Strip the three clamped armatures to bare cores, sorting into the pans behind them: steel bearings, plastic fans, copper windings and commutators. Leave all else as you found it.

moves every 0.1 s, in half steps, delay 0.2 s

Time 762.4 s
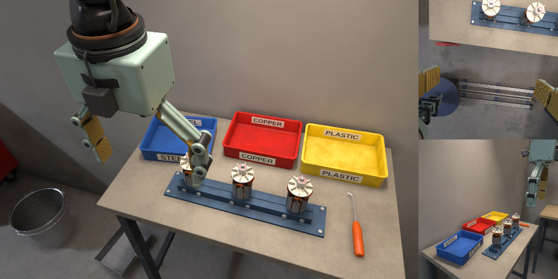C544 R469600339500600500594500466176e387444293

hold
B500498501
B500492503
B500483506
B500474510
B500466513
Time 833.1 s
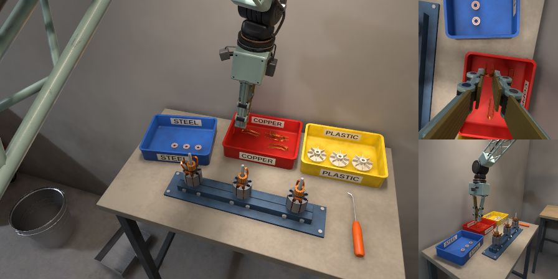C544 R519647426488599501532503595017e481497335

R512548517
R502526506
hold
hold
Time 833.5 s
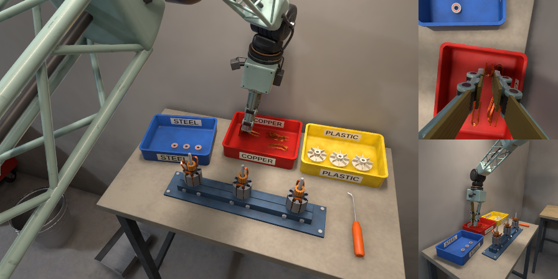C544 R523658433486599503532501595017e486513341

hold
R500504500
hold
hold
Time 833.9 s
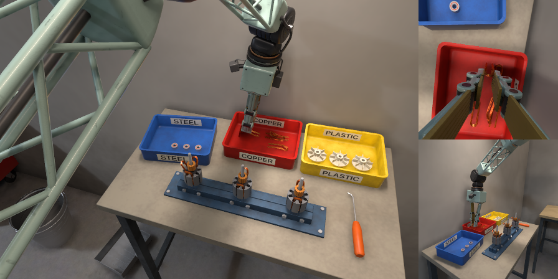C544 R523658433487599504532500595017e486513341

R500502500
hold
R500502500
hold
hold
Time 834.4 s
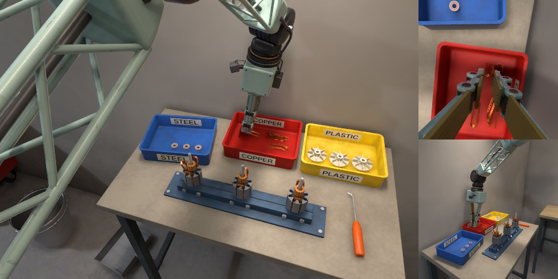C544 R523659433487599504532500595017e486513341

R500500500500500500516
hold
hold
hold
R500488500
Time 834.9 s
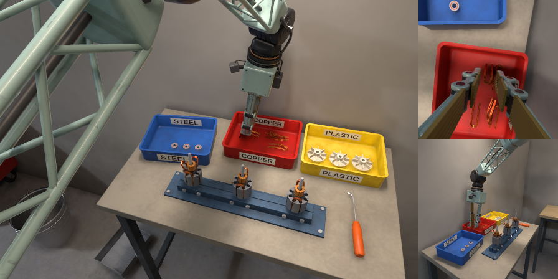C544 R523659433487599504532500595033e486513341

R500466500
R491442490
R473428473499500498500
R453424456498500494500
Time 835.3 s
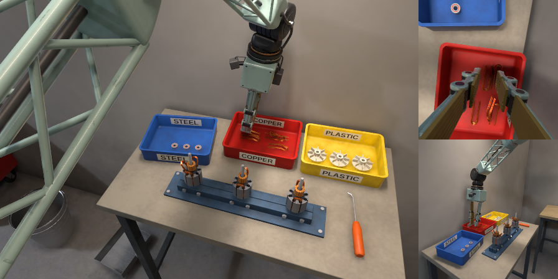C544 R523654433487599504532500595033e486511340

R438428442
R429438434496500495500
R425446429494500495500
R421450429494500495500
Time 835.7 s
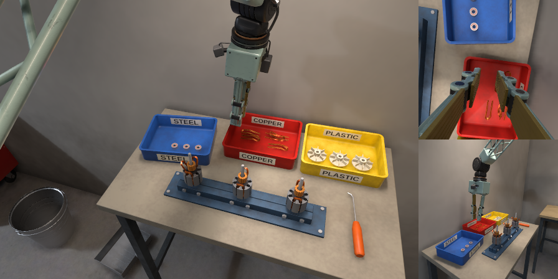C544 R513640423490599505532498595033e478492333

R422458426492500496500
R421462424493500498500
R417468424493500498500
R416478422493500498500
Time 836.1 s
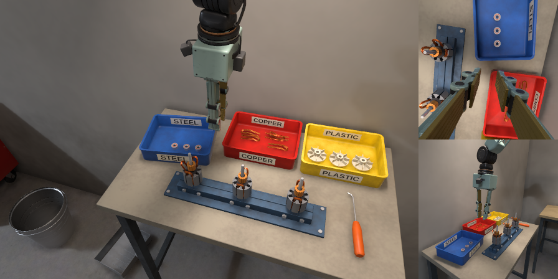C544 R497630408495600504533498594033e466472322

R414490422492500496500
R423510428492500496500
R437536440493500498500
R459564463494500500500
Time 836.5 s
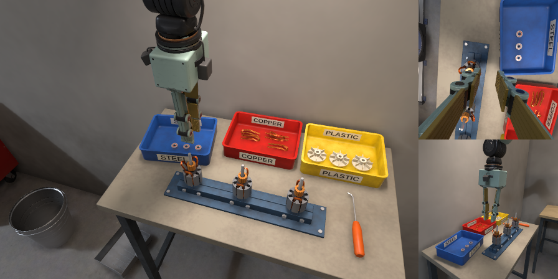C544 R479626392499600503533498594033e454458313

R482588483
R495586497
R500566500
R500536500
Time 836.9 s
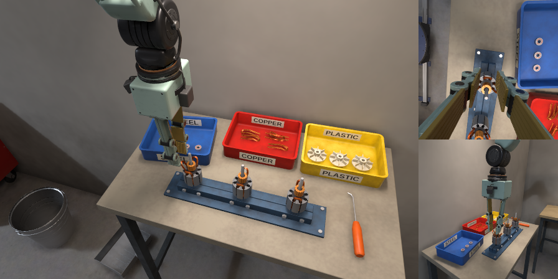C544 R472640385500600500533500594033e449460316

R500514500
R500504500
hold
hold
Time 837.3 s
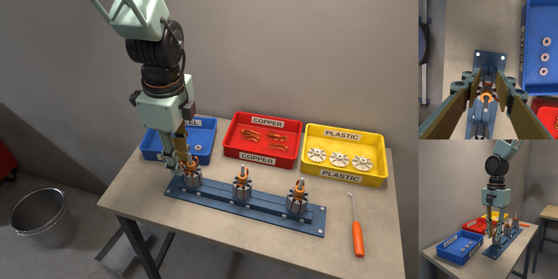C544 R472647385500600500533500594033e451465321

R500502500500500500467
hold
hold
hold
R499500498
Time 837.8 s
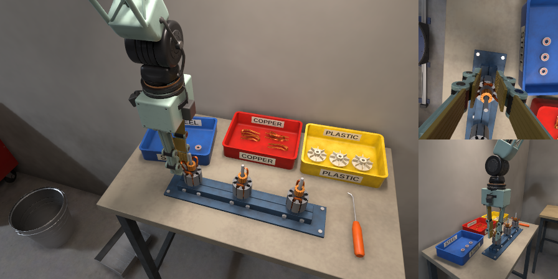C544 R472647385500600500533500594025e451465321

hold
R499494498
R499480498
R499458498
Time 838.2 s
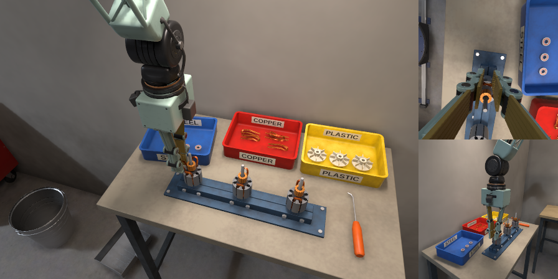C544 R472647385500600500533500594018e451465321

R499430498
R500412500
R500396500
R508398506497500499500
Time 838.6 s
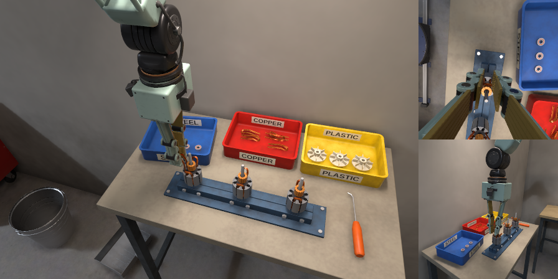C544 R472638385500600501533499594018e450461317

R519410515497500497500
R540438533497500497500
R559472548497500497500
R576506560497500497500
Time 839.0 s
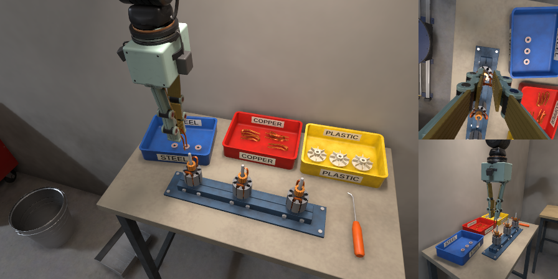C544 R475617387501600500533499594018e447451306

R581532563498500494500
R579548563
R576556560501498491500
R575562558503498491500
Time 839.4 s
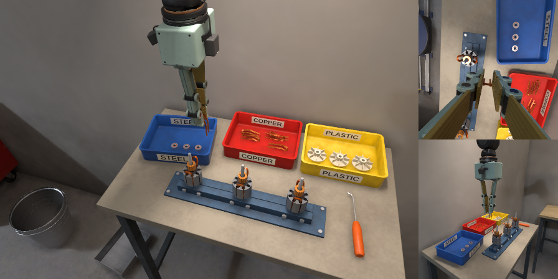C544 R490618399503600497533502594018e453459313

R570566555503500491500
R569570554503500491500
R568572554
R567576552502498493500
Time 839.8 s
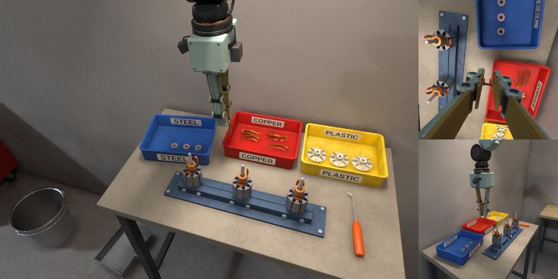C544 R504630411506600496532502595018e462474325

R566578550501498491500
R559578546
R551576542504500492500
R539568532504500492500
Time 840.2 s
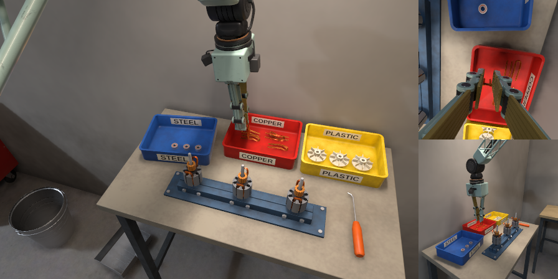C544 R518645421509599494532502595018e470491336

R522556516
R508534504
R502516499
hold
